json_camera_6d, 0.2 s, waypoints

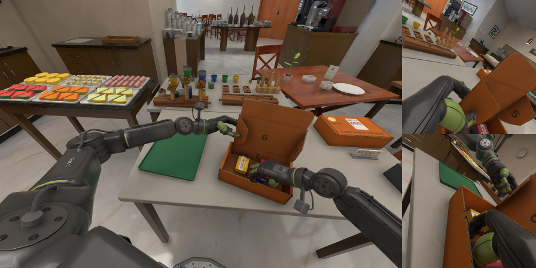R 217 182 567, -19 59 79, -69 -65 32, 25, tips 15 27 125, 24 67 125, 7 67 126, -10 40 66, -21 39 60. L 152 -5 581, 86 50 -9, -42 61 -67, 21, tips 14 -35 122, 23 -70 125, 6 -71 124, -10 -40 60, -20 -39 55. Base. Head 25 42. Camera 1339, 0 -74 -67
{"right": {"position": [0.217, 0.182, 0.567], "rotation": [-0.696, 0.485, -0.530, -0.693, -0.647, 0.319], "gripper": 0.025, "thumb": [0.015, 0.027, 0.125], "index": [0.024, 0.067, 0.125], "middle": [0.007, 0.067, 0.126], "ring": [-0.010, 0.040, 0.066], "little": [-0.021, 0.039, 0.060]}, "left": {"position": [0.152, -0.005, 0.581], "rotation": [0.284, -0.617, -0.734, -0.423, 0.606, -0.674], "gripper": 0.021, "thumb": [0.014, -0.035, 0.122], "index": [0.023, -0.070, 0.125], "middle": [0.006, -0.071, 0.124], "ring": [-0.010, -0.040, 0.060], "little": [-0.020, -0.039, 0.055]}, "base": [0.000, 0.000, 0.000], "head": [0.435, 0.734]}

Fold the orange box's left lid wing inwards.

{"right": {"position": [0.217, 0.191, 0.574], "rotation": [-0.694, 0.486, -0.531, -0.695, -0.646, 0.315], "gripper": 0.032, "thumb": [0.013, 0.020, 0.126], "index": [0.024, 0.067, 0.125], "middle": [0.007, 0.067, 0.126], "ring": [-0.010, 0.040, 0.066], "little": [-0.020, 0.039, 0.060]}, "left": {"position": [0.161, -0.005, 0.580], "rotation": [0.287, -0.617, -0.733, -0.429, 0.601, -0.674], "gripper": 0.004, "thumb": [0.016, -0.044, 0.119], "index": [0.023, -0.061, 0.123], "middle": [0.006, -0.062, 0.122], "ring": [-0.010, -0.040, 0.058], "little": [-0.021, -0.039, 0.053]}, "base": [0.000, 0.000, -0.001], "head": [0.432, 0.734]}
